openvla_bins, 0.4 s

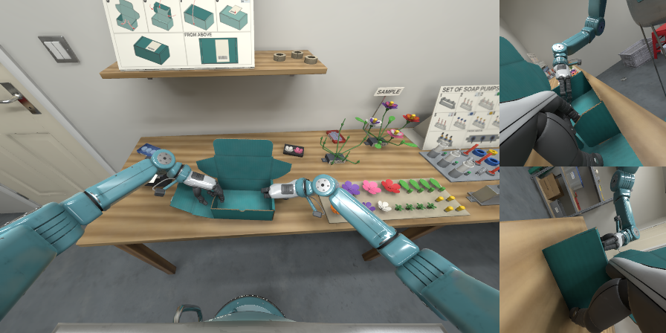R 82 114 663, -26 26 93, -97 -11 -23, 9, tips 14 34 123, 21 58 124, 5 58 124. L -135 129 620, 21 78 59, -98 18 10, 31, tips 15 -16 124, 15 -78 126, 6 -44 80. Base. Head 0 48. Camera 586, 0 -67 -74

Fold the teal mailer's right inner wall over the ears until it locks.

128 128 128 128 128 128 0 128 128 128 128 128 128 128 128 128 124 109 115 134 130 130 79 128 128 128 128 128 128 128 128 125 128 128 128 128 128
